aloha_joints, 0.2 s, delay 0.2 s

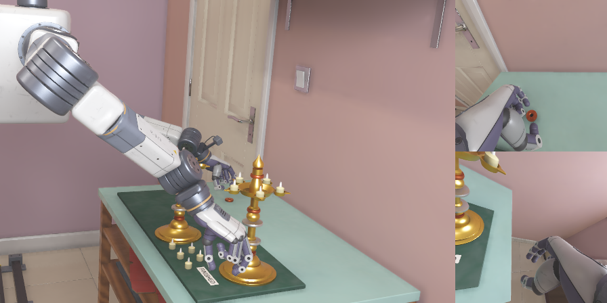R joints 79 98 -118 116 24 -40 87, 378 -521 933, 0 0 -100, 86 -50 0, 34, tips 15 22 124, 24 71 125, 6 72 126, -10 40 66, -21 39 60. L joints 41 24 -54 62 17 -42 83, 708 186 847, 22 -38 -90, -86 -50 0, 23, tips 16 -20 106, 17 -73 107, 7 -44 74, -10 -40 67, -21 -39 60. Torso joints 824. Base. Camera -83 -1474 1440, 41 88 -24, 91 -40 8
[0.720, 0.427, -0.949, 1.084, 0.302, -0.725, 1.450, 0.24, 0.016, -0.020, 0.106, 0.017, -0.073, 0.107, 0.007, -0.044, 0.074, -0.010, -0.040, 0.067, -0.021, -0.039, 0.060, 1.373, 1.713, -2.067, 2.017, 0.422, -0.702, 1.517, 0.35, 0.015, 0.022, 0.124, 0.024, 0.071, 0.125, 0.006, 0.072, 0.126, -0.010, 0.040, 0.066, -0.021, 0.039, 0.060, 0.824, 0.000, 0.000, 0.000]

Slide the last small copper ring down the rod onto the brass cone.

[0.749, 0.348, -0.956, 0.850, 0.328, -0.576, 1.388, 0.24, 0.016, -0.020, 0.106, 0.017, -0.073, 0.107, 0.007, -0.044, 0.074, -0.010, -0.040, 0.067, -0.021, -0.038, 0.059, 1.373, 1.715, -2.067, 2.018, 0.421, -0.702, 1.518, 0.35, 0.015, 0.022, 0.125, 0.024, 0.072, 0.125, 0.006, 0.072, 0.126, -0.010, 0.040, 0.066, -0.021, 0.039, 0.060, 0.824, 0.000, 0.000, 0.000]
